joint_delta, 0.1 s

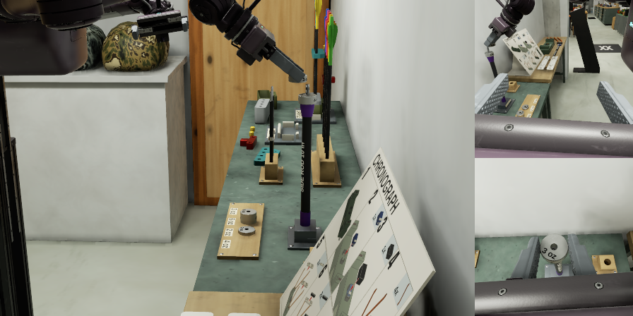R joints 93 63 -85 117 -64 -36 -43, 594 -236 345, 77 -2 -64, -3 -100 0, 34. L joints -49 54 48 139 -50 52 -138, 296 156 382, 9 -99 -7, -99 -8 -14, 110. Torso joints 781. Base. Camera 478 -1564 583, 0 96 -29, 100 0 -1

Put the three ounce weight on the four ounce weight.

R498495499490506500492491 B500500500
